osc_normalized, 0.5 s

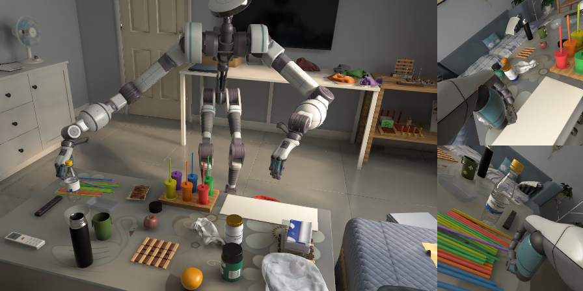R 538 -861 45, 7 -2 -100, 97 -24 7, 0, tips 25 48 133, 27 68 135, 9 55 83. L 799 209 219, 0 0 -100, -77 64 0, 21, tips 21 -37 153, 30 -79 155, 6 -79 155. Camera 2145 -167 967, -91 7 -41, 6 100 3

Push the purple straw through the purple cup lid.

[0.012, 0.103, 0.350, 0.000, 0.000, 0.000, 1.00, 0.000, 0.000, 0.000, 0.000, 0.000, 0.000, 0.000, 0.000, 0.000, 0.000, 0.000, 0.000, 0.000, 0.000, 0.000, 0.63, 0.000, 0.000, 0.000, 0.000, 0.000, 0.000, 0.000, 0.000, 0.000]
